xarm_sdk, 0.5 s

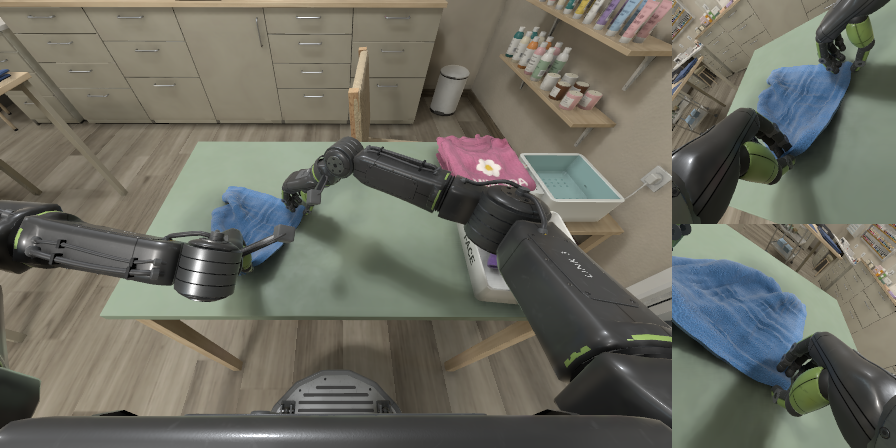R 542 94 16, 2 4 -100, 39 92 5, 20, tips 15 32 123, 21 66 125, 4 67 124, -12 64 122, -27 66 110. L 355 183 53, 5 -4 -100, -87 -48 -3, 1, tips 17 -42 123, 20 -58 125, 4 -57 125, -12 -53 122, -27 -55 109. Base. Head 0 52. Camera 98 1 522, 62 0 -79, 0 -100 0
right.set_servo_cartesian([541.8, 93.8, 15.7, 177.3, 0.0, 156.9])
right.set_gripper_position(174)
right.move_thumb(15.4, 31.9, 123.1)
right.move_index(20.9, 66.3, 124.7)
right.move_middle(3.7, 66.8, 124.3)
right.move_ring(-12.4, 64.2, 121.7)
right.move_little(-27.3, 66.1, 109.6)
left.set_servo_cartesian([355.5, 183.5, 52.7, -178.5, -3.6, -61.1])
left.set_gripper_position(11)
left.move_thumb(16.7, -41.5, 123.1)
left.move_index(20.3, -58.1, 125.1)
left.move_middle(4.4, -57.4, 124.6)
left.move_ring(-12.3, -53.2, 121.9)
left.move_little(-27.2, -55.1, 109.4)
base.move(0.0, 0.0, 0.0)
head.move(-0.1, 51.9)

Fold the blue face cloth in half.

right.set_servo_cartesian([541.8, 93.1, 12.5, 177.4, 0.0, 156.9])
right.set_gripper_position(78)
right.move_thumb(15.8, 37.6, 122.5)
right.move_index(20.9, 61.2, 124.5)
right.move_middle(3.8, 62.8, 124.6)
right.move_ring(-12.4, 59.7, 121.6)
right.move_little(-27.2, 61.7, 109.5)
left.set_servo_cartesian([355.5, 183.5, 52.8, -178.5, -3.7, -61.2])
left.set_gripper_position(0)
left.move_thumb(18.1, -62.4, 113.8)
left.move_index(19.9, -44.8, 120.0)
left.move_middle(4.6, -52.2, 122.6)
left.move_ring(-12.3, -53.1, 121.9)
left.move_little(-27.1, -55.1, 109.4)
